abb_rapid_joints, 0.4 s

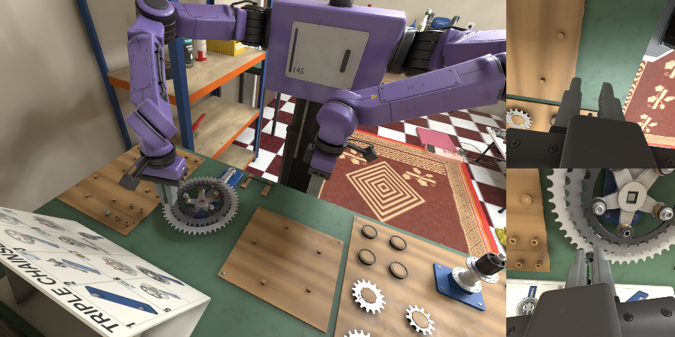R joints 98 38 62 84 -58 -81 -129, 564 -228 94, 1 0 -100, -26 96 0, 9. L joints 114 35 54 125 -65 -72 13, 373 87 127, 0 0 -100, -100 -1 0, 24. Torso joints 814. Base. Camera 840 99 546, -70 -28 -65, -43 90 8
T_ROB_R: MoveAbsJ [98.2,38.0,61.9,84.2,-58.4,-80.8,-129.1], vmax, fine, tool0;
T_ROB_R: g_MoveTo 8.9;
T_ROB_L: MoveAbsJ [113.6,35.0,54.4,125.0,-65.4,-71.6,13.3], vmax, fine, tool0;
T_ROB_L: g_MoveTo 24.1;
Set_torso [814.1];
Set_base [0.0,0.0,0.0];

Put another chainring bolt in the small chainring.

T_ROB_R: MoveAbsJ [93.2,36.2,67.3,88.5,-63.3,-82.5,-161.2], vmax, fine, tool0;
T_ROB_R: g_MoveTo 0.0;
T_ROB_L: MoveAbsJ [113.3,34.8,54.3,124.8,-65.9,-71.4,13.4], vmax, fine, tool0;
Set_torso [817.0];
